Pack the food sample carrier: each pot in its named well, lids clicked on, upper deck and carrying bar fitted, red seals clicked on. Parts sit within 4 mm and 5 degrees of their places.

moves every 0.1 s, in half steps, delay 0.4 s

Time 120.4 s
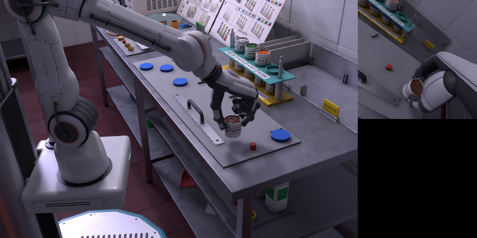C532 R532657504500600499592501538043t521535677i533600678m509600678r486558583l469559575e406559493

R531472598
R530472598
R530472598
R534472597
R540470597
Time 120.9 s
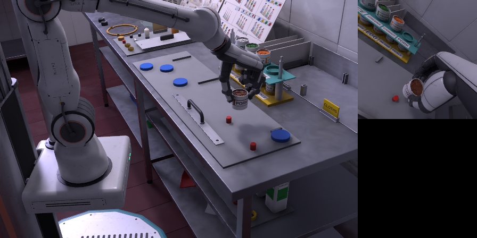C532 R541649531500600499592501539043t521535677i533600678m509600678r486560580l469559573e415558493

R550470587
R563470577
R577472562
R586474553
R584486540
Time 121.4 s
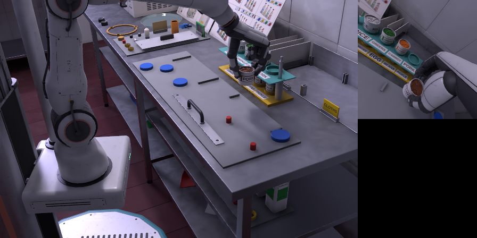C532 R549643555500600499592501539043t521535677i534600678m509600678r486560580l469559573e427559498

R573504528
R548518515
R522524505
R505514497
R500502494503500499500
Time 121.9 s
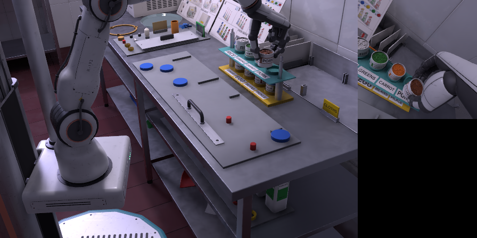C532 R572637573499600499592501539043t521535677i533600678m509600678r486560580l469559573e452569511

R499498496
hold
hold
R499504497
R499514496
